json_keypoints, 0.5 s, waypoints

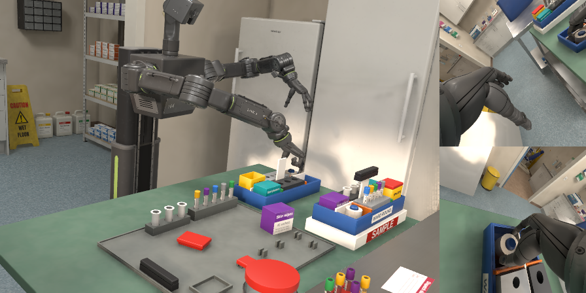R 607 52 56, 0 -1 -100, 71 70 -1, 34, tips 12 7 105, 12 70 105, 6 37 56, -8 35 49, -19 35 43. L 456 359 229, 0 0 -100, -100 0 0, 81, tips 13 10 103, 18 -89 104, 3 -90 105, -11 -90 102, -24 -88 86. Base. Camera 1240 -1399 552, -53 81 -27, 82 57 9
{"right": {"points": [607.1, 52.9, 176.3, 588.0, 32.7, 56.6, 626.2, 70.3, 56.1], "thumb": [11.8, 7.3, 104.6], "index": [11.9, 69.9, 105.4], "middle": [5.7, 37.1, 55.7], "ring": [-8.4, 34.9, 49.5], "little": [-18.5, 34.9, 43.5]}, "left": {"points": [456.4, 359.6, 349.2, 405.9, 359.3, 229.3, 506.5, 359.4, 229.1], "thumb": [12.6, 10.4, 103.3], "index": [17.7, -89.1, 104.2], "middle": [3.4, -89.6, 105.2], "ring": [-10.5, -90.1, 102.1], "little": [-23.7, -87.9, 85.7]}, "base": [0.0, 0.0, 0.000]}

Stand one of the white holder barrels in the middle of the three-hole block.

{"right": {"points": [606.5, 53.3, 198.1, 590.1, 35.9, 78.3, 622.8, 68.0, 77.9], "thumb": [12.6, 12.7, 104.6], "index": [12.4, 66.3, 105.4], "middle": [5.7, 36.8, 61.9], "ring": [-8.3, 33.5, 55.1], "little": [-17.3, 32.7, 49.7]}, "left": {"points": [456.4, 359.7, 349.2, 405.9, 359.4, 229.3, 506.5, 359.4, 229.1]}}
